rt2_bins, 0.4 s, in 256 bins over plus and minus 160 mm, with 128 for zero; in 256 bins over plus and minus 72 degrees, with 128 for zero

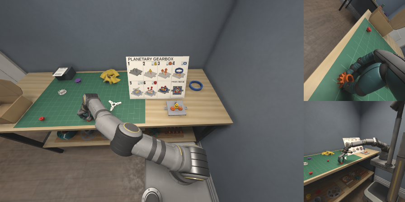R 345 560 25, 0 1 -100, 11 99 1, 13, tips 12 24 104, 20 50 106, 5 50 105. Base. Camera 14 157 616, 61 -2 -79, -4 -100 0

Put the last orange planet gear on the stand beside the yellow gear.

0 135 86 151 128 128 130 255 128 128 128 128 128 128 128 128 128 128 128 128
